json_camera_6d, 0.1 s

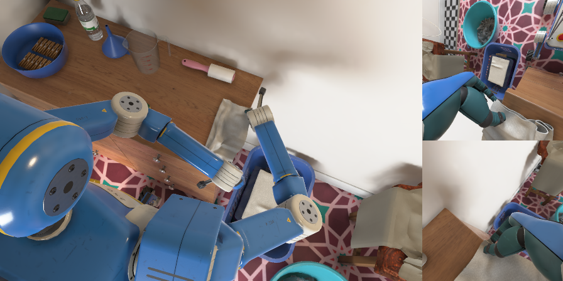R 149 -107 1098, -47 -31 83, 77 32 55, 0, tips 15 37 126, 17 50 125, 6 45 63. L 60 103 1023, -20 -38 90, -63 -65 -42, 18, tips 15 -20 124, 15 -62 126, 7 -44 74. Base. Camera 1791, 2 -37 -93
{"right": {"position": [0.149, -0.107, 1.098], "rotation": [0.435, -0.896, -0.084, 0.769, 0.321, 0.553], "gripper": 0.000, "thumb": [0.015, 0.037, 0.126], "index": [0.017, 0.050, 0.125], "middle": [0.006, 0.045, 0.063]}, "left": {"position": [0.060, 0.103, 1.023], "rotation": [-0.746, 0.657, 0.110, -0.634, -0.651, -0.417], "gripper": 0.018, "thumb": [0.015, -0.020, 0.124], "index": [0.015, -0.062, 0.126], "middle": [0.007, -0.044, 0.074]}, "base": [0.000, 0.000, 0.000]}

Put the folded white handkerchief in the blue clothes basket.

{"right": {"position": [0.149, -0.107, 1.098], "rotation": [0.435, -0.896, -0.084, 0.769, 0.322, 0.552], "gripper": 0.000, "thumb": [0.017, 0.055, 0.120], "index": [0.020, 0.035, 0.119], "middle": [0.006, 0.045, 0.063]}, "left": {"position": [0.056, 0.098, 1.019], "rotation": [-0.746, 0.657, 0.110, -0.634, -0.651, -0.418], "gripper": 0.015, "thumb": [0.016, -0.020, 0.124], "index": [0.016, -0.055, 0.126], "middle": [0.007, -0.044, 0.074]}, "base": [0.000, 0.000, 0.000]}
